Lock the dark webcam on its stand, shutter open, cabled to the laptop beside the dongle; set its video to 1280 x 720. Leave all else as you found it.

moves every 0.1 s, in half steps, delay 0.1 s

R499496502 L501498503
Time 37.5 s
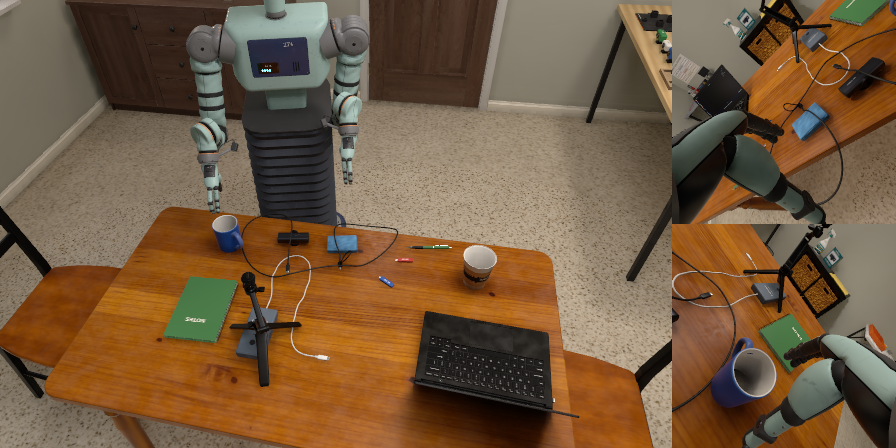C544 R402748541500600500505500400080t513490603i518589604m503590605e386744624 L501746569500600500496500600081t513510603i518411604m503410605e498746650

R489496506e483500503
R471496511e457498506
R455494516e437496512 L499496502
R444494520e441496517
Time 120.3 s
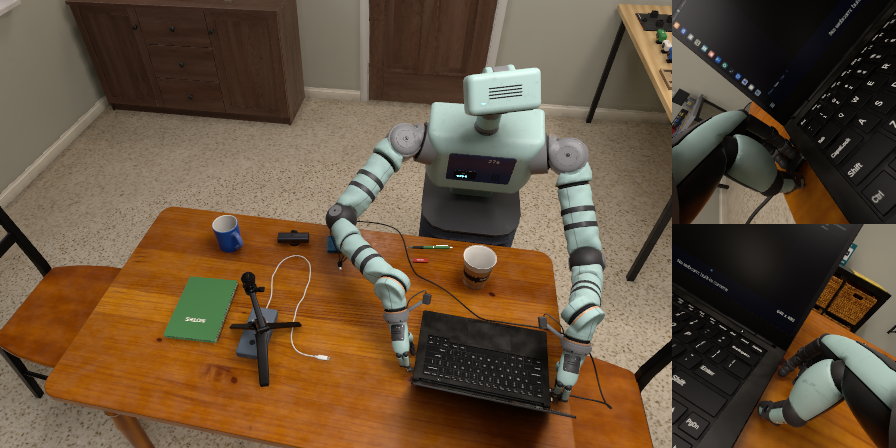C544 R539785422533594491475500403022t513515604i513563605m505537562e497747515 L624785400500600496531504595013t510478605i518451606m503453606e666765484

Lt502490499m500500499
Lt502489499
Lt502490499
Lt502494499i499503499
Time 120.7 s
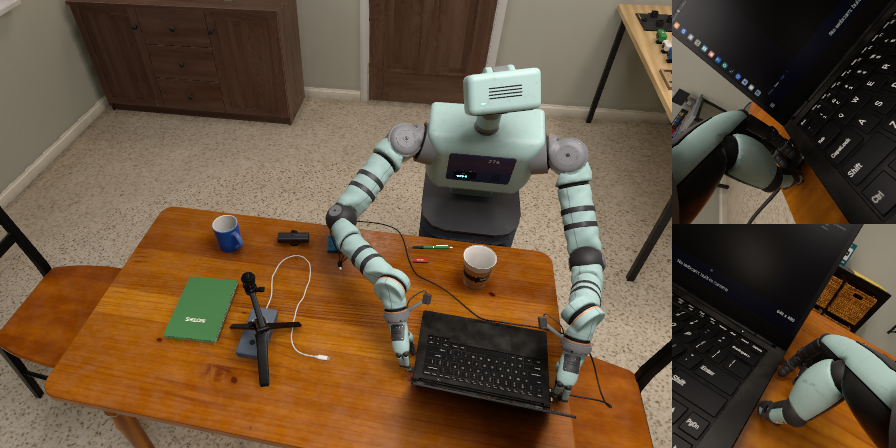C544 R539785422533594491475500403022t513515604i513563605m505537562e497747515 L624785400500600496531504595010t511474606i518450606m503452605e666765484

Lt503484494i499510496m500504498
Lt504472488i499517492m501508496
Lt506465482i499521489m501511494
Lt505467484i497521490m501510495
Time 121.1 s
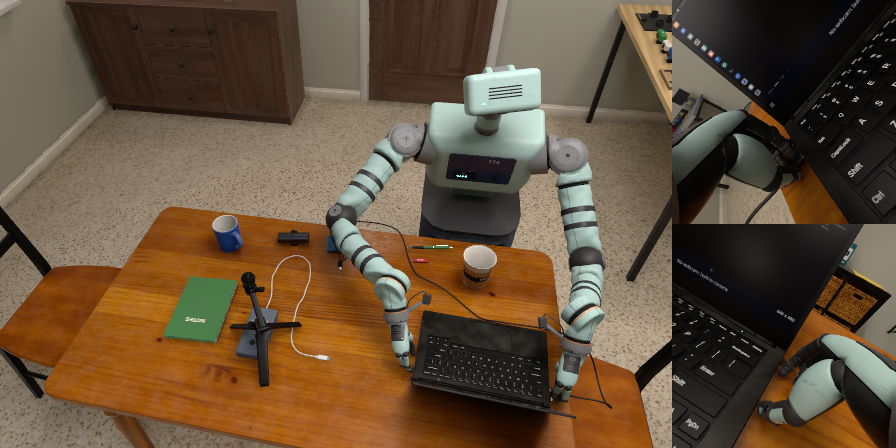C544 R539785422533594491475500403022t513515604i513563605m505537562e497747515 L624785399500600495531504595005t511471605i520453605m504454604e666765484

hold
hold
hold
hold
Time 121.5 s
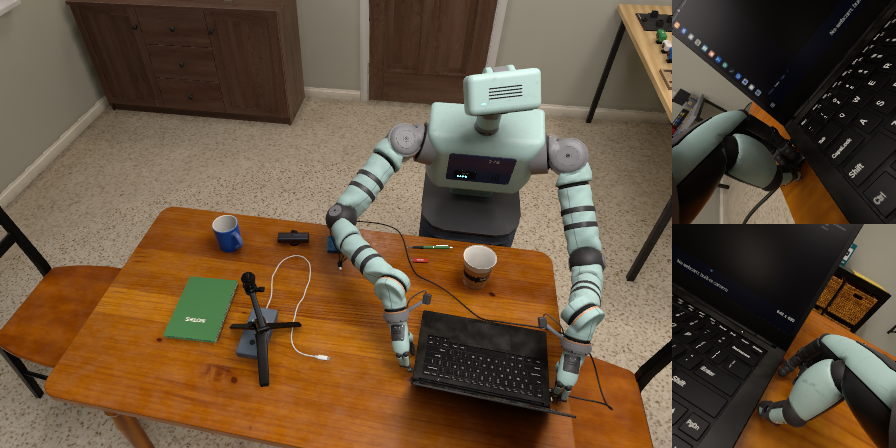C544 R539785422533594491475500403022t513515604i513563605m505537562e497747515 L624785399500600495530505595005t511471605i519453605m504454604e666766485

R502498501 L499504502500498496500
L498502504499498493500
R503498499 L496500503498498490500
L496498505498496490500
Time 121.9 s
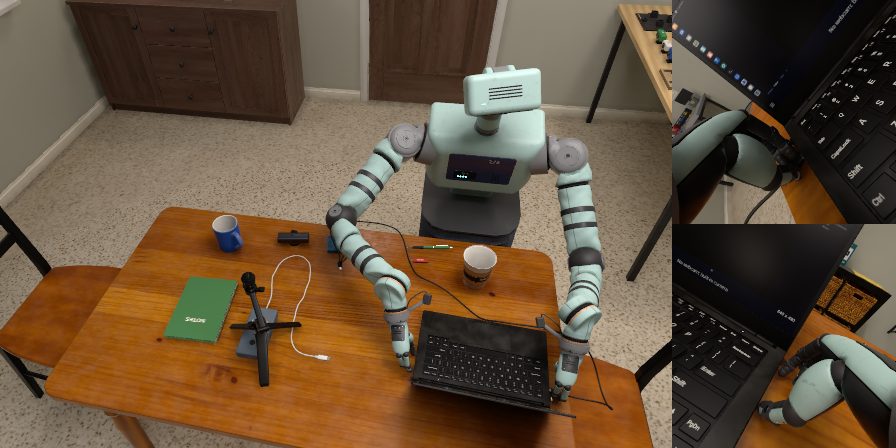C544 R540785421533594491475500403022t513515604i513563605m505537562e497747515 L624785400505600494529504596005t511470605i519453605m504454605e665765484

R504496502t499500500 L496496505497498492500
L496496505497498492500
L496498505499498493500
L496498503498500495500
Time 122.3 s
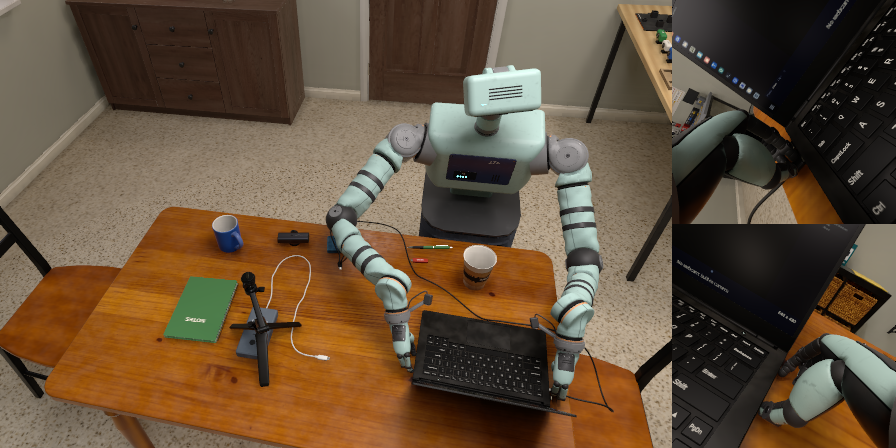C544 R540785421533594491475500403021t512515604i513563605m505537562e497747515 L624785400511599493527504596000t508466603i518455605m505453605e664765484

Rt501501501 L498496504499500497500
hold
hold
hold
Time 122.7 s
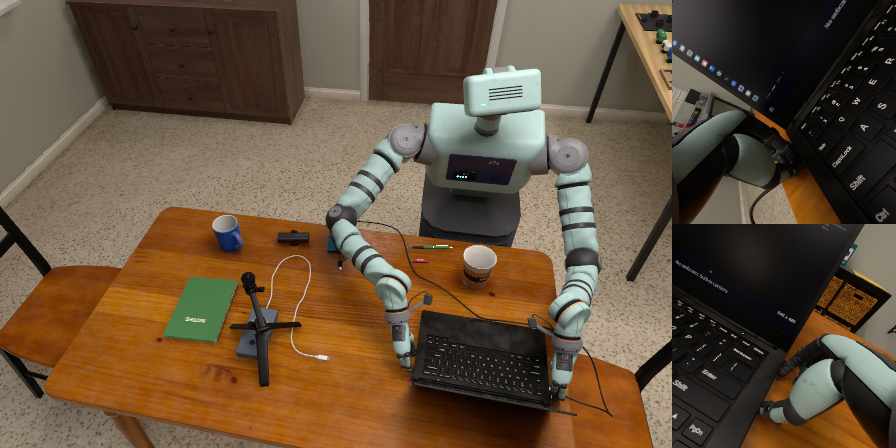C544 R540785421533594491476500403021t512516605i513563605m505537562e497747515 L623784400512599493527504596000t508466603i518456605m505453605e663765484

Rt501500500
hold
Lt508474486i498516491
Lt507482491i499510494m499505496
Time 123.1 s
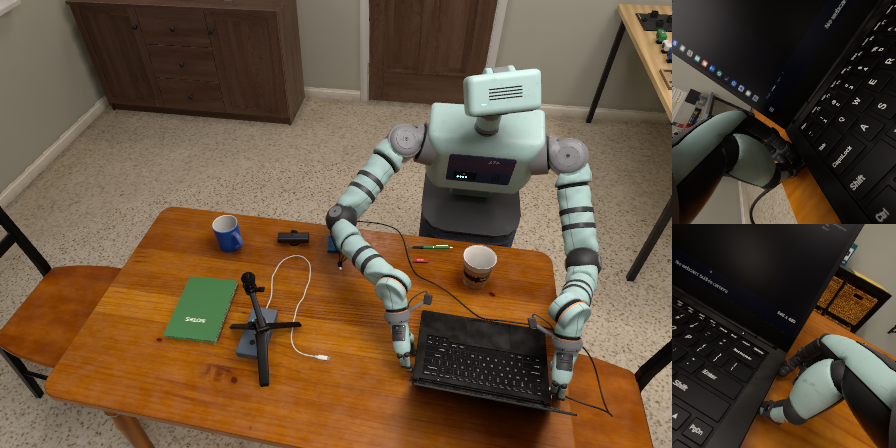C544 R540785421533594492476500403021t512516605i513563605m505537562e497747515 L623784400512599493527504596000t508466603i518456604m505453605e663765484

Lt505499498i500497499m499497499
Rt502500499 Lt505511501i499489501m499491500
Lt505514502i499488501m499490501
L499498502t504515502i499487502m500493501
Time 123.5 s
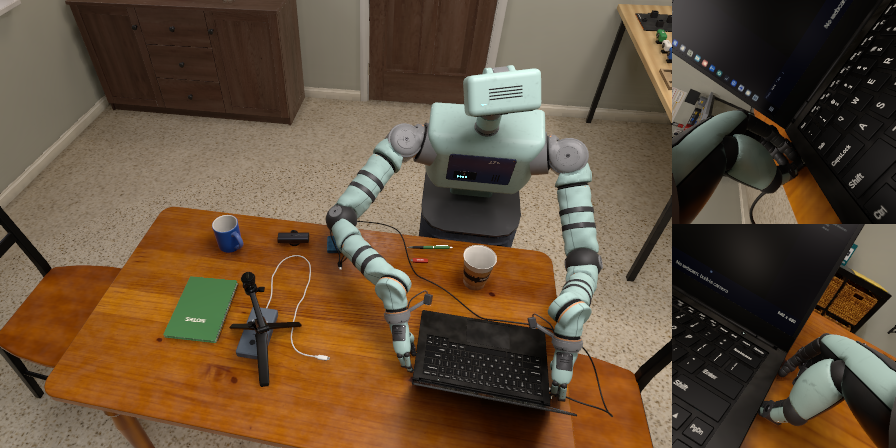C544 R540785421533594491476500403021t513516604i513563605m505537562e497747515 L623784400512599493527504596012t512473604i518450604m503446605e663765484

R502498501 Lt501507501i499489501
Lt500501500i499490501
L502496501i500492501
Rt501500501 L507482499501496503500
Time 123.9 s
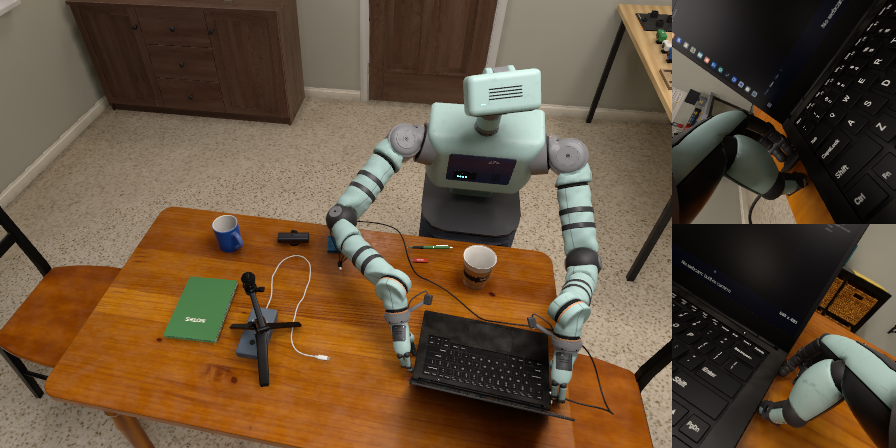C544 R540785421533594491475500403021t514516604i513563605m505537562e497747515 L624784400512599493527504596025t513479604i517440605m504443605e663765484

Rt500500501 L514470498504492506500
L524470496508486511500i500502500
Rt499500500 L531476495509484513500i500505500
L521484497507490510500i500505500
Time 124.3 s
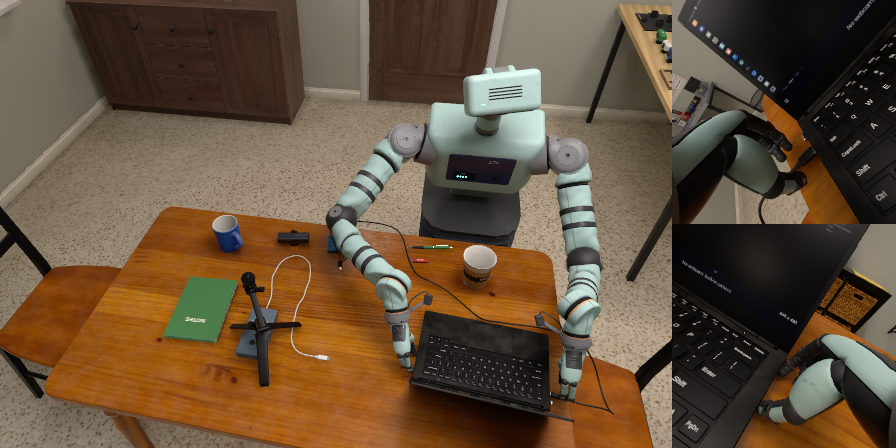C544 R540785421533594491475500403021t513516605i513563605m505537562e497747515 L628779399504600499517500599024t513478604i517441605m504443605e663763482

hold
L501496503500498500500
hold
hold
